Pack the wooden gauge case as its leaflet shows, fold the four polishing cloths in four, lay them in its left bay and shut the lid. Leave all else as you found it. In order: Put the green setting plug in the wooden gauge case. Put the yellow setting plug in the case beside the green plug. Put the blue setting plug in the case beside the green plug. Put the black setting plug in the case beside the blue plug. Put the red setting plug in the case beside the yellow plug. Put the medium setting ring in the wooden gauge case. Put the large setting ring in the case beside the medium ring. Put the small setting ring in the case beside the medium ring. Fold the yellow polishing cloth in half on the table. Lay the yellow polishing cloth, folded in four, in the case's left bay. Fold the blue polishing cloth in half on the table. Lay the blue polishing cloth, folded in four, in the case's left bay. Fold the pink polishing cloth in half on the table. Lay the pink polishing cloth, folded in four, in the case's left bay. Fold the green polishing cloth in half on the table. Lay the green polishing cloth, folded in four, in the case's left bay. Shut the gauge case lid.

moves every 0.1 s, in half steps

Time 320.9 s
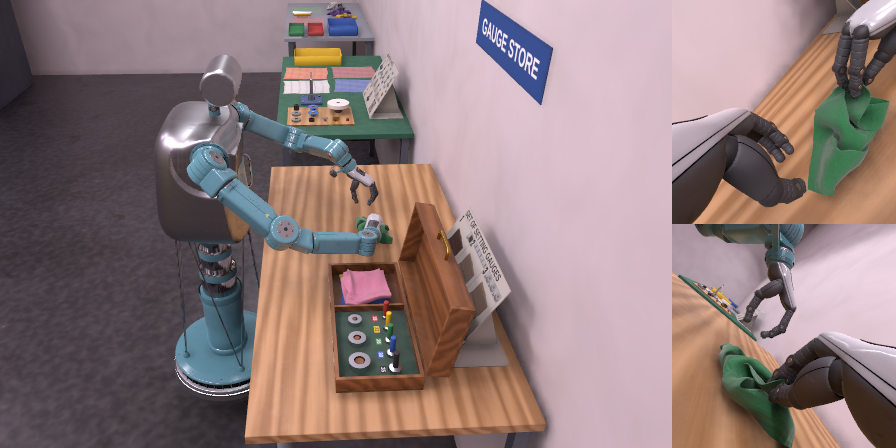C532 R536774670520577561523436573000t516542625i526550625m505549626e458735607 L527765708500600500401500513032t515476624i524429625m506429625e459728770

L502542498500500502500t500497500i500502500m500501500
L500546498t500501500i500499500m500500501
L500546498i500499500e494512498
L500546498i500499500
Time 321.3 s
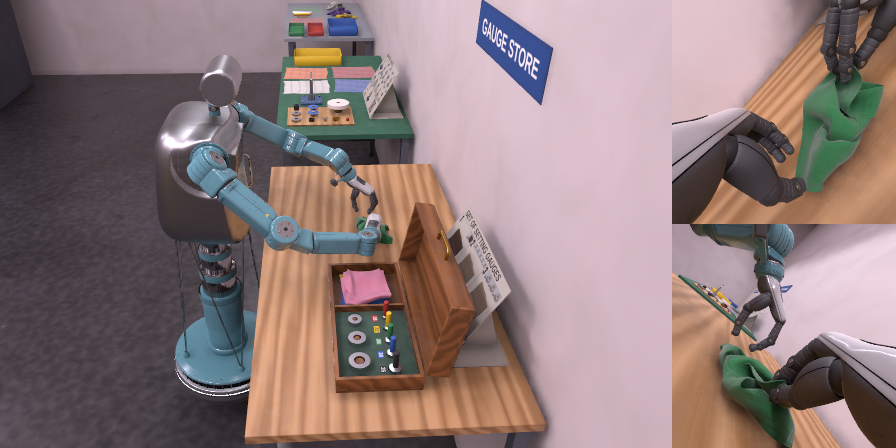C532 R536774670520577561523436573000t515542625i523551626m505549626e458735607 L527774708499600500401499513032t515476624i524429625m506429626e458731769

L500542500
L500532500m500500499
L500520500
L500510500
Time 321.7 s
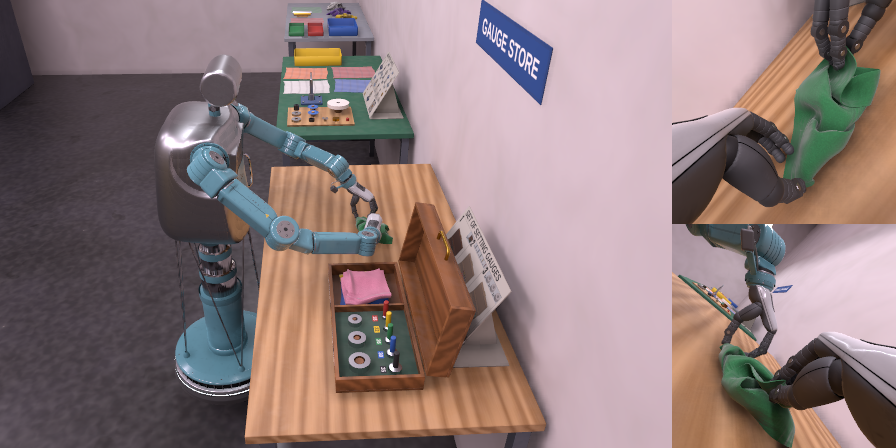C532 R536774670520577561523436573000t515542625i523551626m505549626e458735607 L527780708499600500401499513032t515477624i524429625m506429625e456733768

L500504500
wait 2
L500500500
L500502500
L500506500
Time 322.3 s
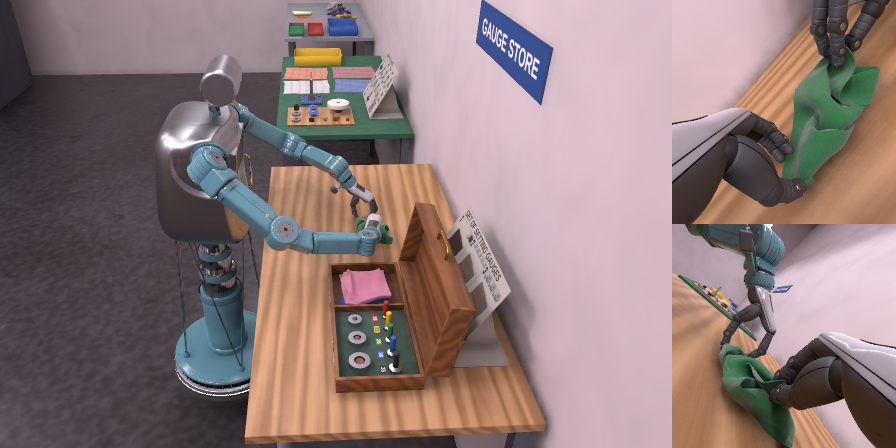C532 R536774670520577561523436573000t515542625i523551626m505549626e458735607 L527781708499600500401499513032t515477624i524429625m506429625e456734768

L500508500
L500506500
L500506500
L500508500
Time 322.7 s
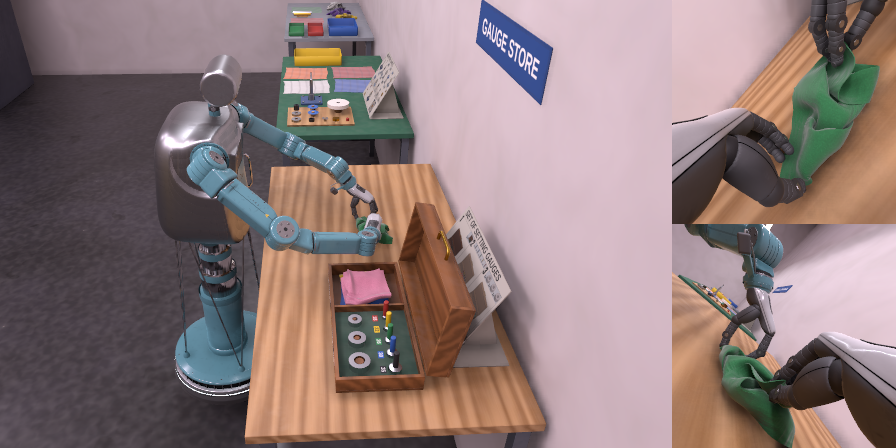C532 R536774670520577561523436573000t515542625i523551626m505549626e458735607 L527782708500600500401500513032t515477624i524430625m506429625e456734768

Lm500500501
Lt500498501i500501501m500502501
Lt500496500i500503500m500504500
Li500504500m500505500
Lt500495500i500505500m500505500
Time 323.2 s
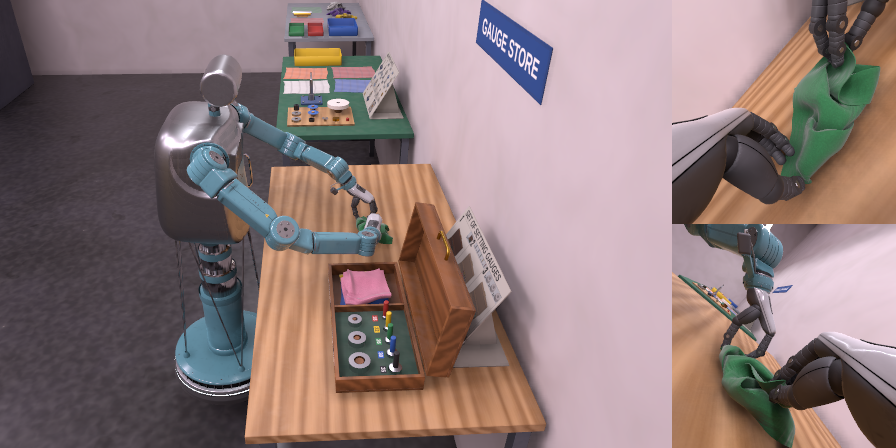C532 R536774670520577561523436573000t515542625i523551626m505549626e458735607 L527782707500600500401500513025t515474624i524432625m506434625e456734767

Lt500496500m500504500
Lt500496500i500504500m500504500
Lt500496500i500505500m500504500
Lt500496500i500505500m500504500
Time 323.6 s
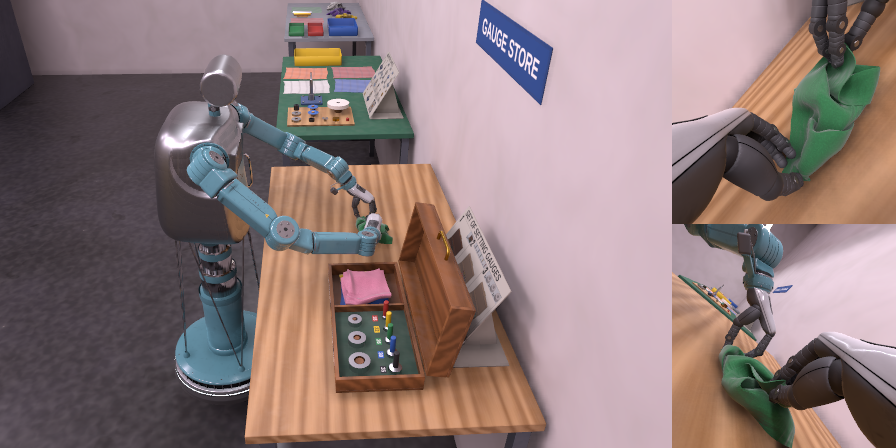C532 R536774670520577561523436573000t515542625i523551626m505549626e458735607 L527782707500600500401500513016t516469624i524437625m506438625e456734767

Lt500496500i500505500m500504500
Lt500496500i500505500m500504500
Lt499495500i500505500m500504500
Li500505500m500504500
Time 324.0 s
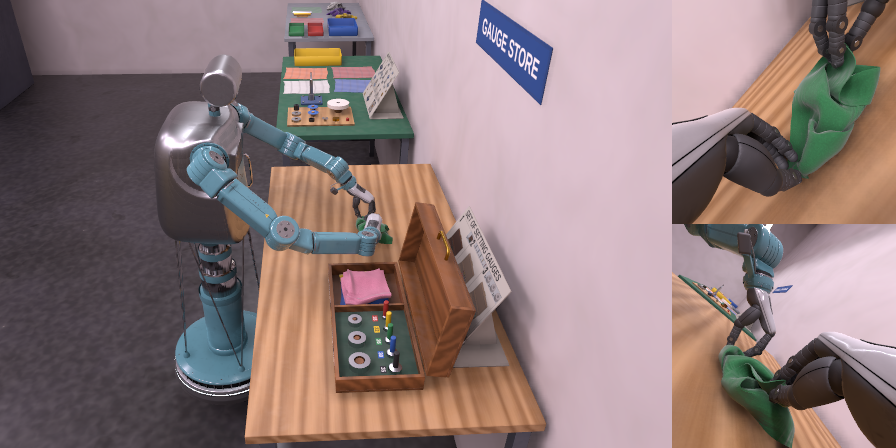C532 R536774670520577561523436573000t515542625i523551626m505549626e458735607 L527782707500600500401500513007t515465625i524442626m506443625e456734767

Lt500495500i500505500m500505500
Lt500495500i500505500m500505500
Lt500495500i500505500m500505500
Lt500494500i500506500m500505500
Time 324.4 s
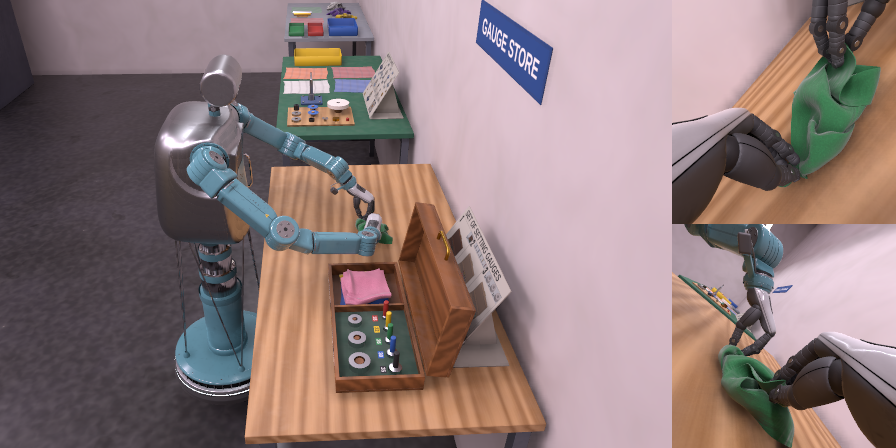C532 R536774670520577561523436573000t515542625i523551626m505549626e458735607 L527782707500600500401500513000t515461625i524447626m506448625e456734767

Lt500493499i500506499m500505500
Lt500493500i500505499m500505500
Lt501494498i499503499m500502499
L498508502t502486495i498506498m499505497
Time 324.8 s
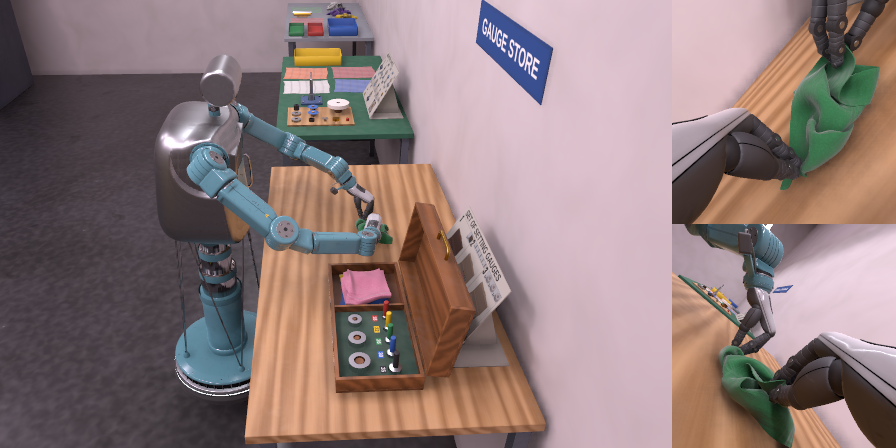C532 R536774670520577561523436573000t515542625i523551626m505549626e458735607 L527782707500600500401500513000t515458626i524451625m506451626e456734767

Lt502477491i496510496m499510495
L500506502t502475490i496511495m499512494
hold
hold
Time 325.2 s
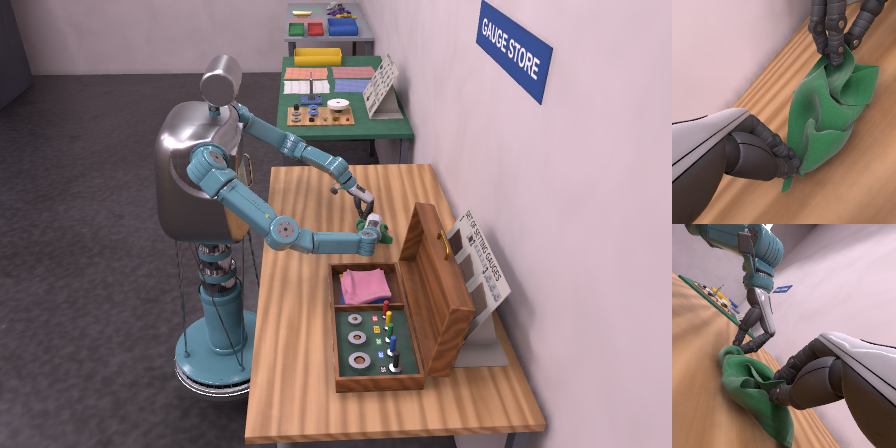C532 R536774670520577561523436573000t515542625i523551626m505549626e458735607 L527782707500600500401500513000t514454624i524452625m504454625e456734767

hold
hold
hold
hold
L500500500
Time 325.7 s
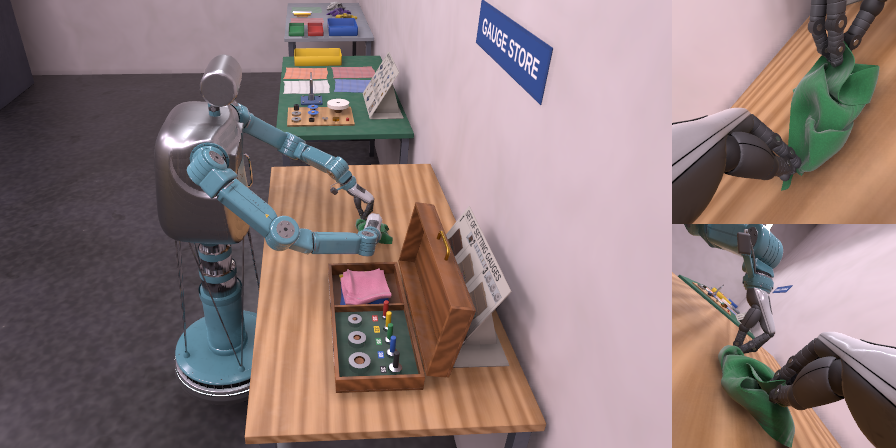C532 R536774670520577561523436573000t515542625i523551626m505549626e458735607 L527782707500600500401500513000t514452624i525452625m504455624e456734767

L500496500t503484493i496508496m501506496
L500492500t501498498i499500499m502498499
L500484500t501509500i500491501m502487501
L500478500t501507501i500498500m503494501
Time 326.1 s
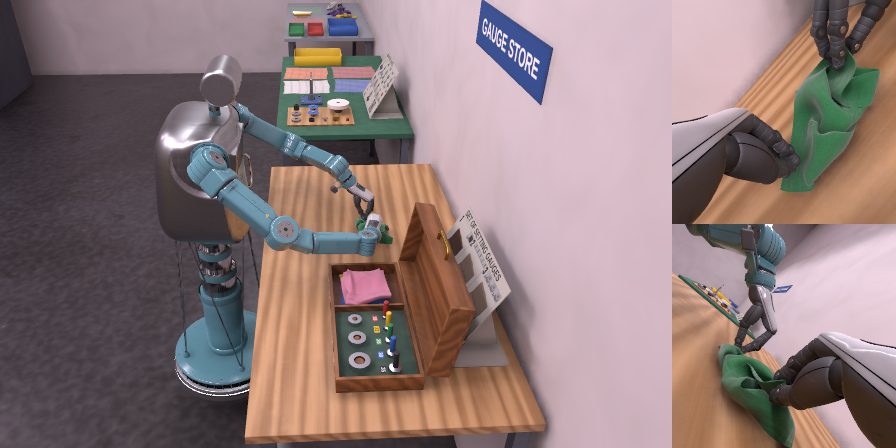C532 R536774670520577561523436573000t515542625i523551626m505549626e458735607 L527780707499600500401499513000t516451622i525447626m505451623e456734768

L500476500t500512501i500495500m501492501
L500476500t499517503i499493500m501488502
L500474500t499521502i500489500m500486501
L500474500t499519501i500484500m500482501
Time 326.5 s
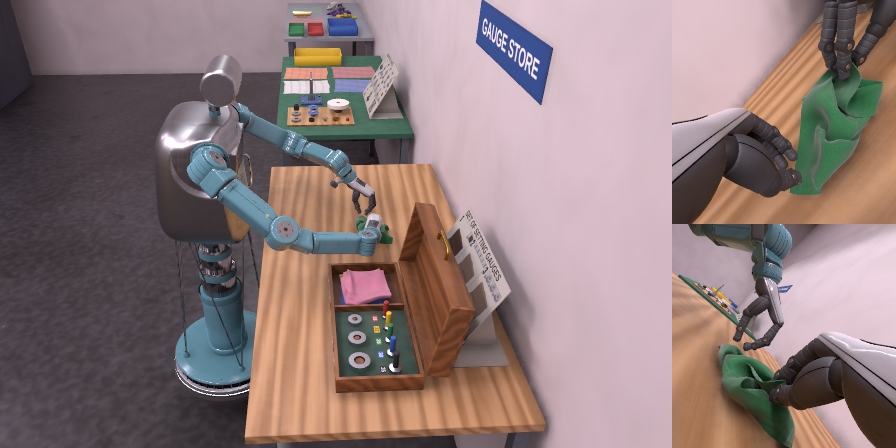C532 R536774670520577561523436573000t515542625i523551626m505549626e458735607 L527774708499600500401499513015t515469625i524438626m506439625e457732768

L500474500t500513500
L500476500
L500482500
L500488500
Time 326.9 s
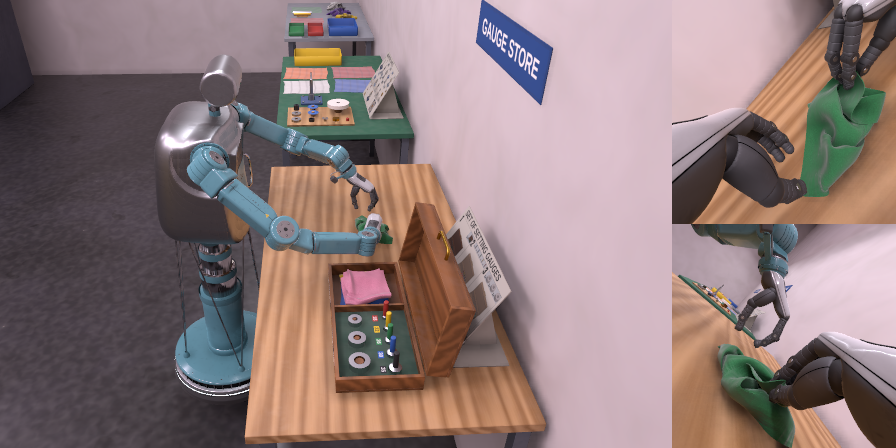C532 R536774670520577561523436573000t515542625i523551626m505549626e458735607 L527770708499600500401499513035t515478624i524428625m506428625e458730769

hold
hold
hold
R498486500500502500500 L500496502496498500500t500502500i499498500m500498500
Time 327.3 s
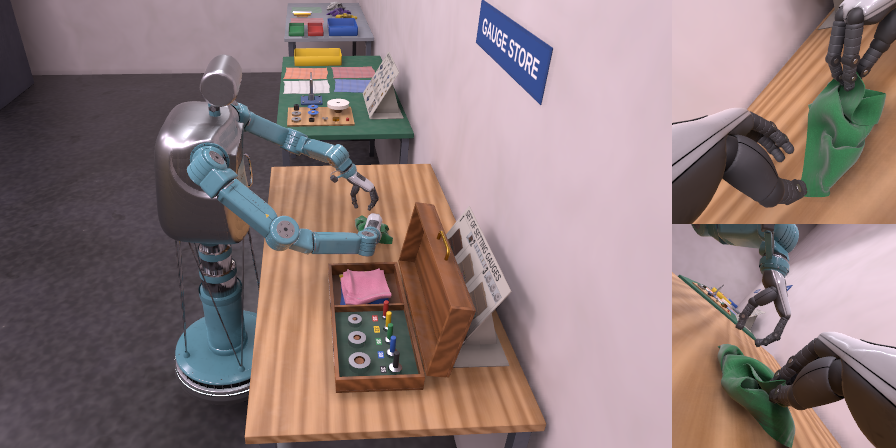C532 R536774670520577561523436573000t515542625i523551626m505549626e458735607 L527769708499600500401499513036t515479624i524428625m506428625e458730769

R498472498498506500500 L498492504492496500500
R498458496498510502500 L496486508488494499500
R496450494498514502500 L493482510484492499500i500499500
R496444496498514502500 L495482512484492501500
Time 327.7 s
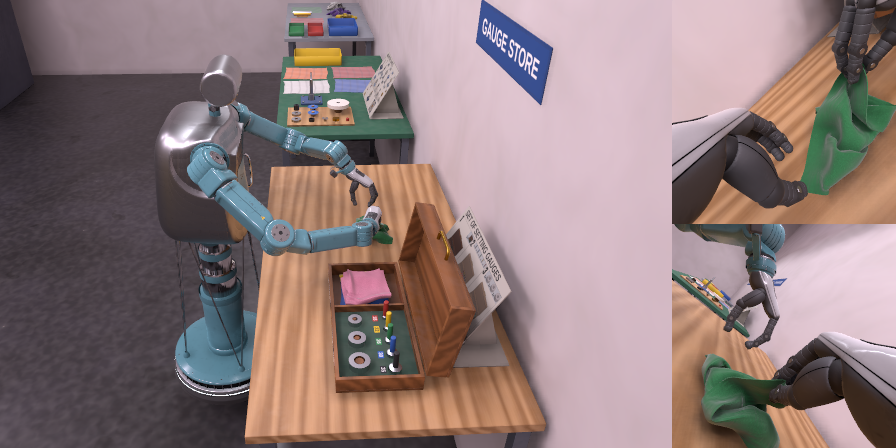C532 R536765669524578558530437572000t515542625i523551626m505548626e455734599 L526766709500600490400501509039t515480624i524426626m506426625e457731772

R494444498496514500500 L495480512484492501500
R494442500498516500500 L495480512484492501500
R492444502498518502500e495456452 L493482512482492501500
R492444504498520502500 L493484512484492499500
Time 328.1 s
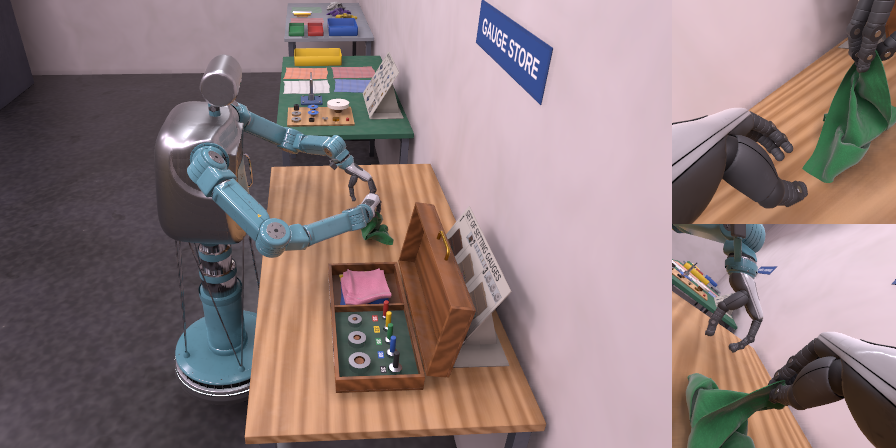C532 R535753669530580553539439569000t515542625i523551626m505548626e453727589 L525762711500598478400501503039t515480624i524426626m506426625e454732776

R492444506498520502500 L495484512484492499500
R492450508500518502500 L495488510486492501500
R492456506498518502500 L495488510486492501500
R492460506498516504500e511424479 L495490510488494499500
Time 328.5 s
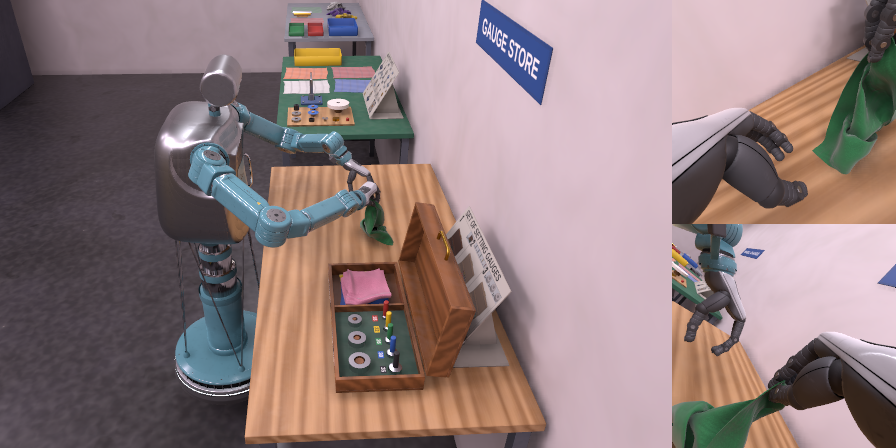C532 R533743670536581547548441565000t515542625i523551626m505548626e455712582 L524759713502595468400501497039t515480624i524426626m506426625e452734780

R492460506500514504500e505452488 L495490510488496499500e491500520
R489466509500512504500e498494496 L496490508488496499500
R494462508500514502500e494516500 L496490508488496499500
R494456506498518502500e494526504 L493490510486496499500
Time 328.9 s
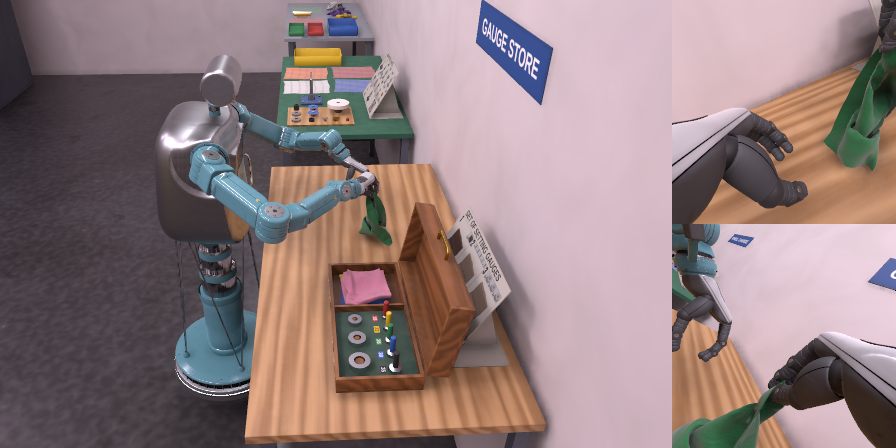C532 R532735671539582543555442560000t516542625i523552626m505548625e455708580 L523757714503592460400501494039t515480624i524426626m506426625e449734783

R494448506498522502500e500520506 L491488512484496497500
R492444508498522502500 L491486516482496497500
R491444510498522502500 L491488516482496497500
R491444510498520502500 L491486516482494497500
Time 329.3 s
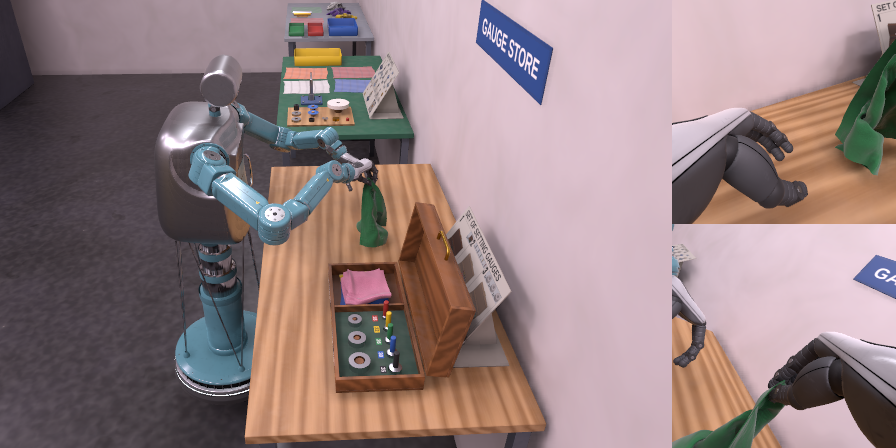C532 R530723673544583535565444551000t516542625i523552626m505548625e456711582 L521754717506586449400502490039t515480624i524426626m506426625e445736788

R489444509498520502500 L489488513482494499500
R489444509498518502500 L491488516482496499500
R489446511500516502500 L491490516482496497500
R489446511500516502500 L491490516484496497500
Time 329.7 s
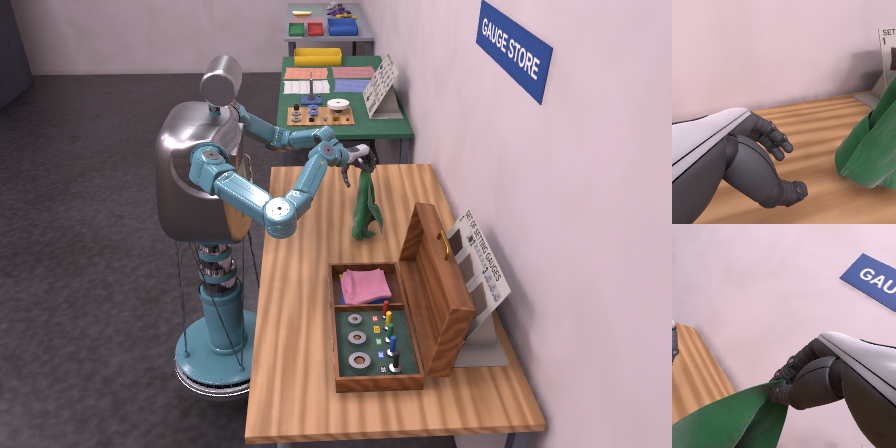C532 R528712675546584529572445543000t516542625i523552626m505548625e460708586 L519751719510578439401502487039t515480624i524426626m506426625e439738792

R487444511498516502500 L491488516484496497500
R487444511498516502500 L489486517482494497500
R489446511498516502500 L487484519482494499500
R489446511498518502500 L487484519482496499500
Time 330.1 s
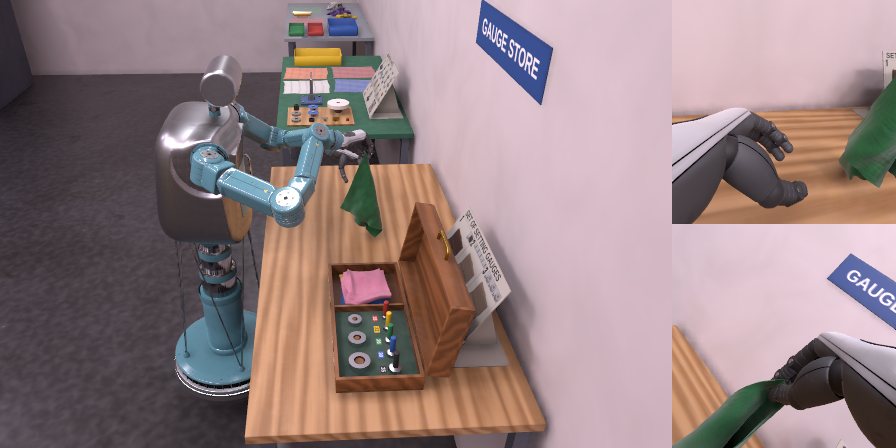C532 R526700677548585522577447534000t516543625i523552626m505548625e465702591 L517748723513570430402501483039t515480624i524426626m506426625e434739796

R489446511498518502500e524456533 L489486517482496497500
R489444511500516502500 L489490515482494497500
R489444511500516504500 L491492512482496497500
R489444511498518504500 L493494510486496497500
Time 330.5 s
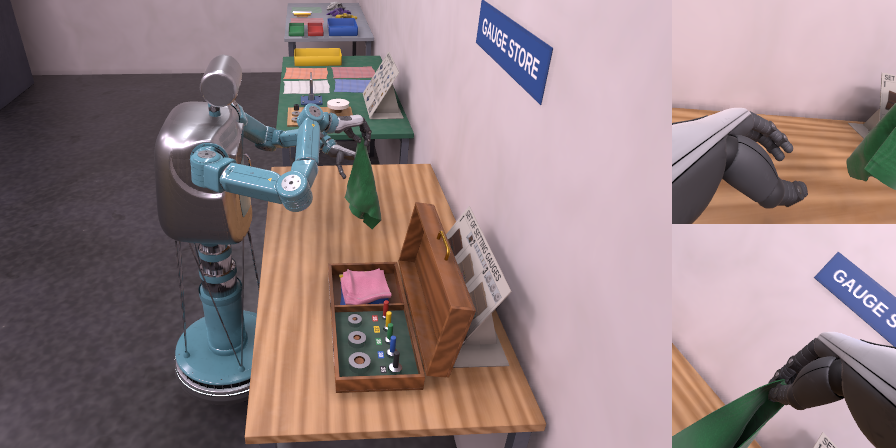C532 R523688679549586515582449525000t516543625i523552626m505547625e470693599 L515745725517560422402501480039t515480624i524426626m506426625e428740799

R491450512498516502500 L494496508490496499500
R494462508498512500500 L494496506494498500500
R496476504500508500500 L496496504
R498488502 L498498502
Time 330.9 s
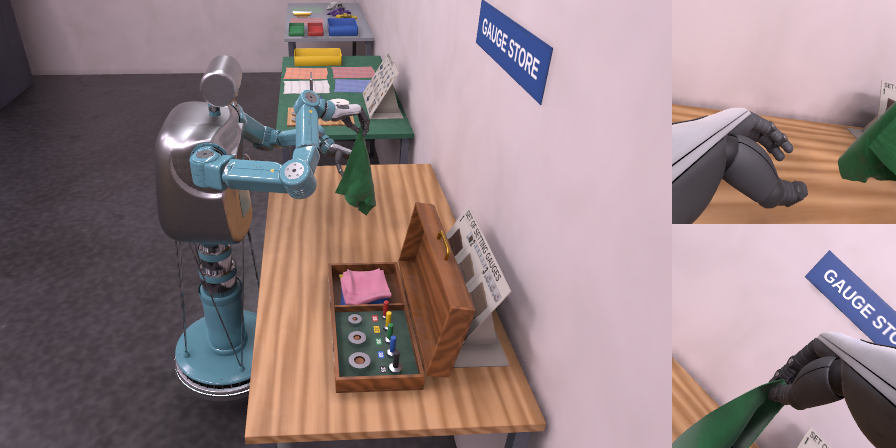C532 R522681680549586511584450518000t517543625i523552626m505547625e472687605 L514744727518557420402501478039t515480624i524426626m506426625e425741800

hold
hold
hold
hold
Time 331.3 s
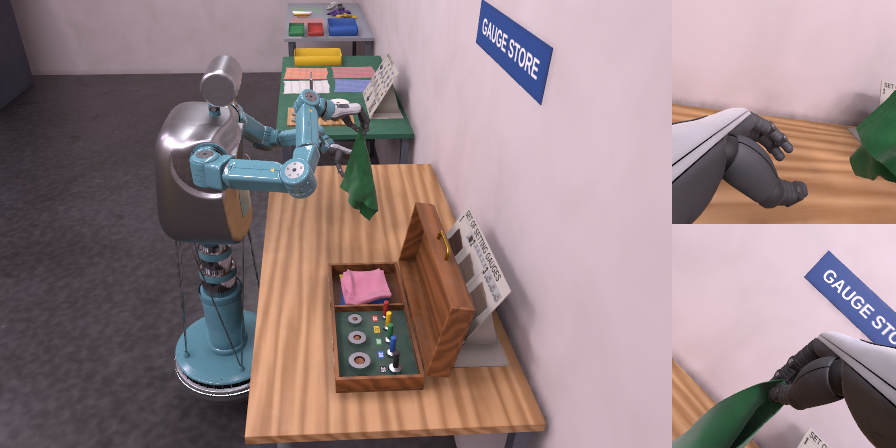C532 R522681680549586511584450518000t517543625i523552626m505547625e473686605 L514744727518557420402501478039t515480624i524426626m506426625e425741800

hold
R500502500
hold
hold
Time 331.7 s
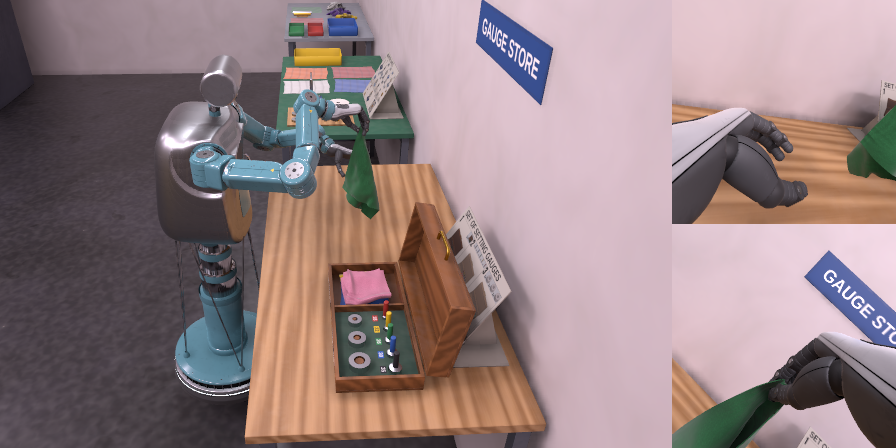C532 R522681680549586511584450518000t517543625i523552626m505547625e473687605 L514744727518557420402501478039t515480624i524426626m506426625e425741800

hold
hold
hold
hold
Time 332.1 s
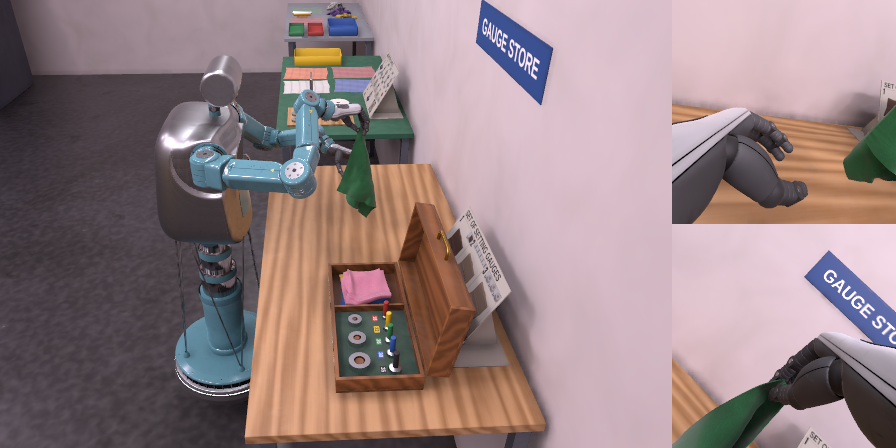C532 R522681680549586511584450518000t517543625i523552626m505547625e473687605 L514744727518557420402501478039t515480624i524426626m506426625e425741800

hold
hold
hold
hold
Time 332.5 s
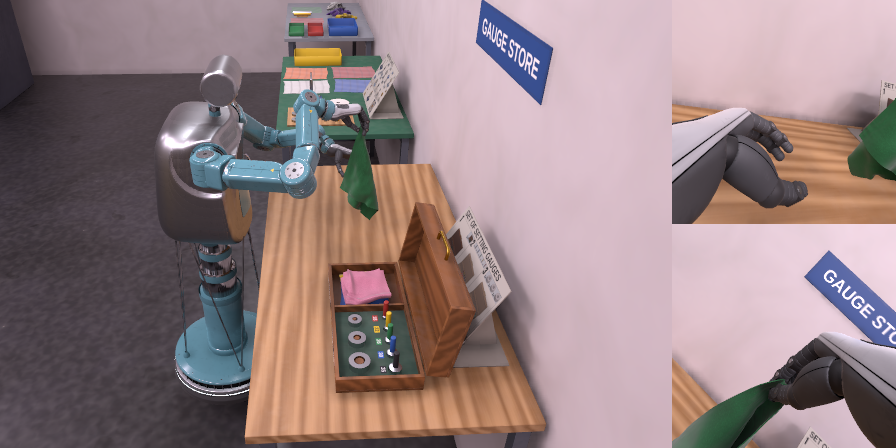C532 R522681680549586511584450518000t517543625i523552626m505547625e473687605 L514744727518557420402501478039t515480624i524426626m506426625e425741800

hold
hold
hold
hold
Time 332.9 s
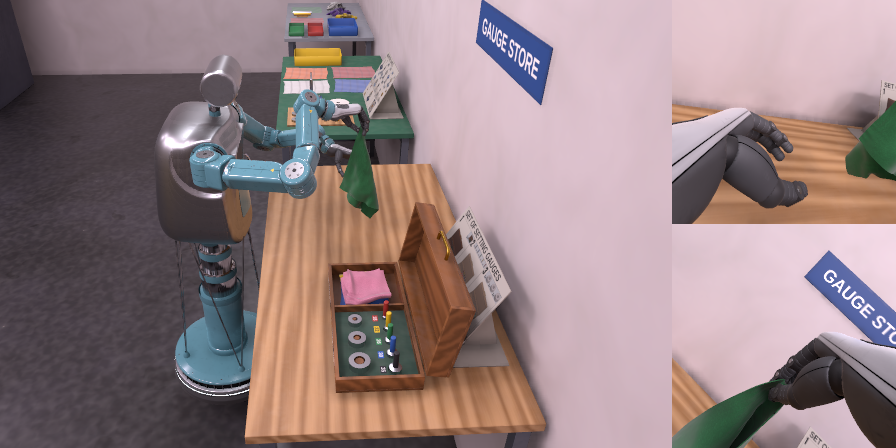C532 R522681680549586511584450518000t517543625i523552626m505547625e473687605 L514744727518557420402501478039t515480624i524426626m506426625e425741800

hold
hold
hold
hold
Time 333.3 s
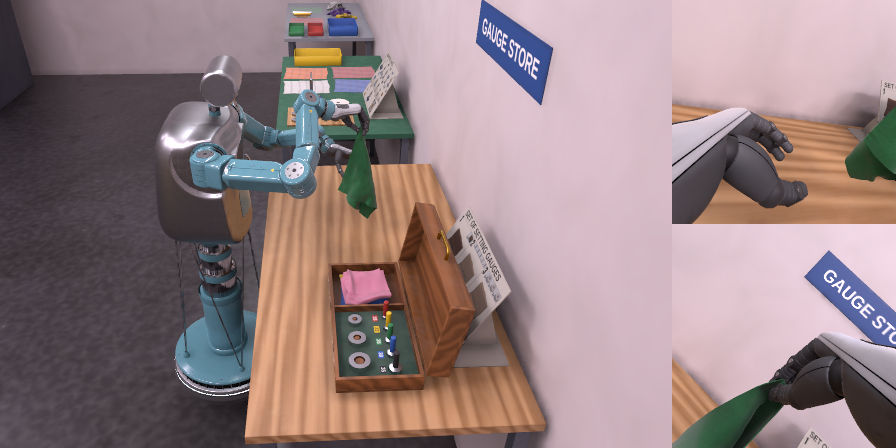C532 R522681680549586511584450518000t517543625i523552626m505547625e473687605 L514744727518557420402501478039t515480624i524426626m506426625e425741800

hold
hold
hold
hold
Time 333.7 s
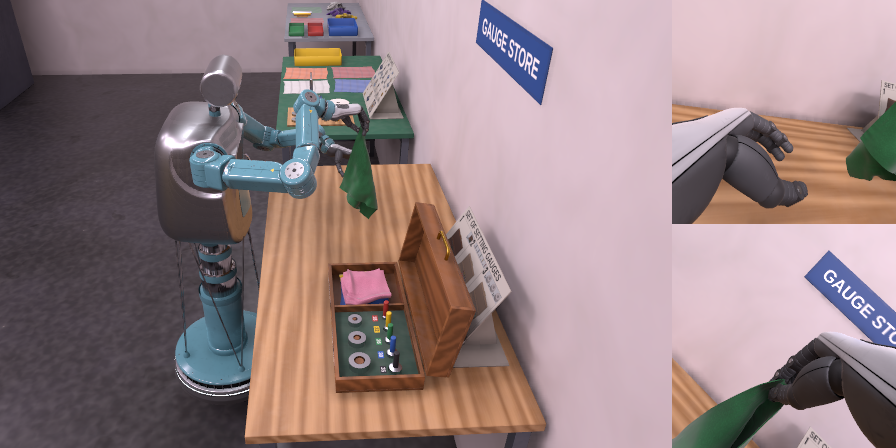C532 R522681680549586511584450518000t517543625i523552626m505547625e473687605 L514744727518557420402501478039t515480624i524426626m506426625e425741800

hold
hold
hold
hold
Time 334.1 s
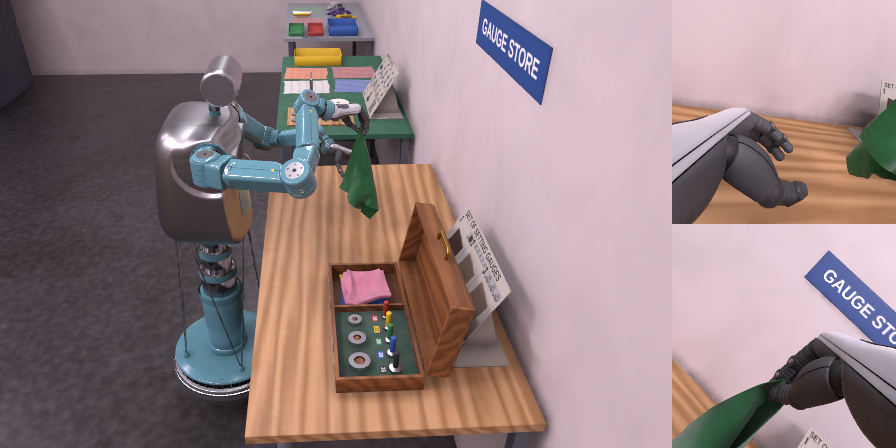C532 R522681680549586511584450518000t517543625i523552626m505547625e473687605 L514744727518557420402501478039t515480624i524426626m506426625e425741800

hold
hold
hold
hold
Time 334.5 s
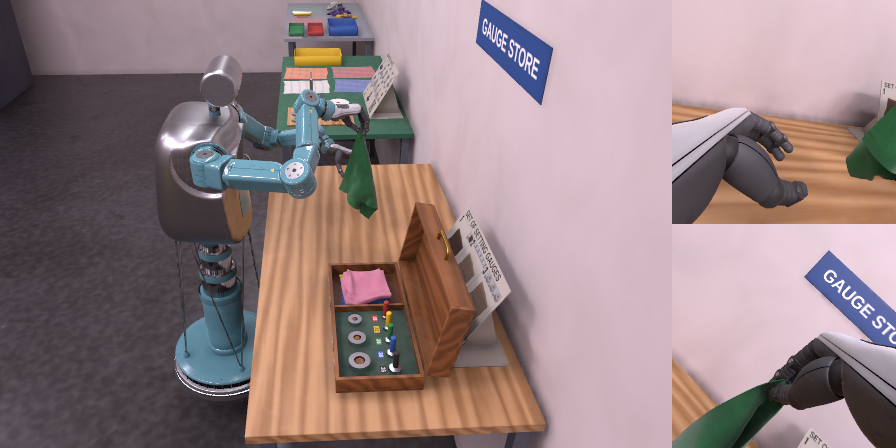C532 R522681680549586511584450518000t517543625i523552626m505547625e473687605 L514744727518557420402501478039t515480624i524426626m506426625e425741800

hold
hold
hold
hold
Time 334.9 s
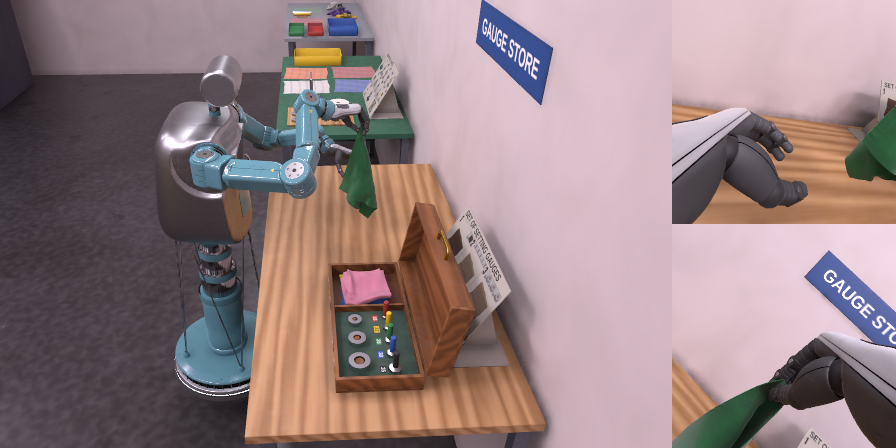C532 R522681680549586511584450518000t517543625i523552626m505547625e473687605 L514744727518557420402501478039t515480624i524426626m506426625e425741800

hold
hold
hold
hold
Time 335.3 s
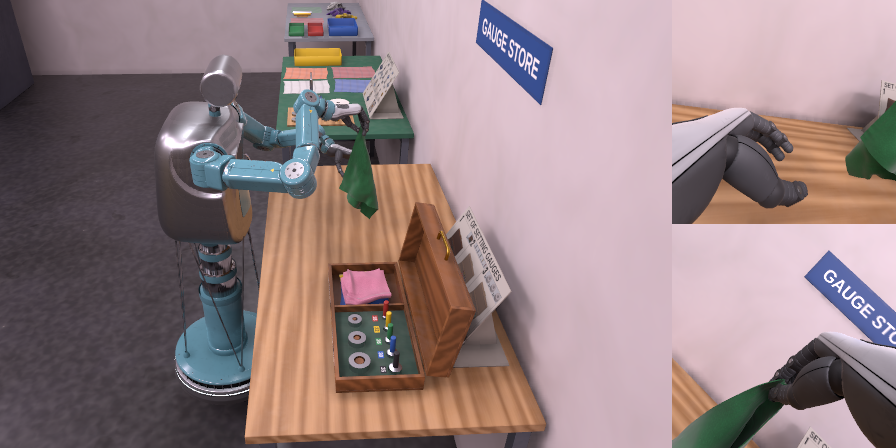C532 R522681680549586511584450518000t517543625i523552626m505547625e473687605 L514744727518557420402501478039t515480624i524426626m506426625e425741800

hold
hold
hold
R500500502500494500500 L498498500498502500500
R500500504500486500500 L498498498494502500500
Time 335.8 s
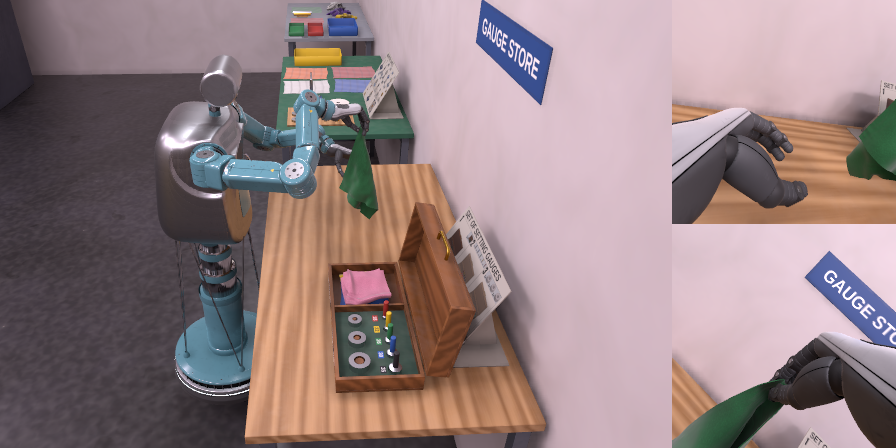C532 R522681680549586512584450520000t517543625i523552626m505547625e472687605 L514744727518557420402500479039t515480624i524426626m506426625e425740801

R502500504500480500500 L498498498492502500500
R502500506500476500500 L498496498492502500500
R502500506500472500500 L498496500492504498500
R502500508500472500500 L498496500490504497500
